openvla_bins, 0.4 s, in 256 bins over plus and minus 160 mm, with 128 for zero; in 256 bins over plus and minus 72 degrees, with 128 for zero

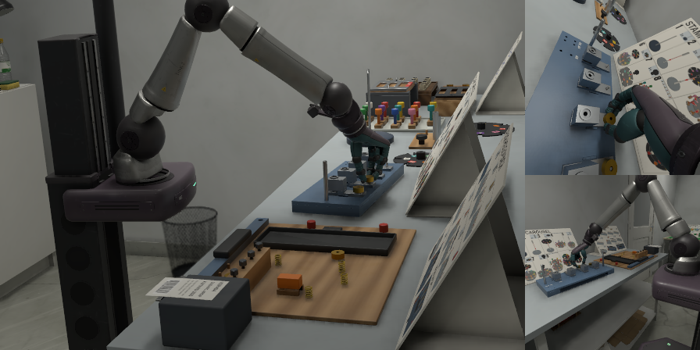R 257 1 1959, 8 97 24, 75 -22 63, 17, tips 14 29 124, 24 60 125, 7 62 125, -10 43 56, -22 42 51. Base. Camera 568, -6 -97 -25

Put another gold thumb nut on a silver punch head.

128 128 128 128 128 128 93 128 115 130 129 139 129 128 140 130 128 126 130 128 127 130 128 128 128
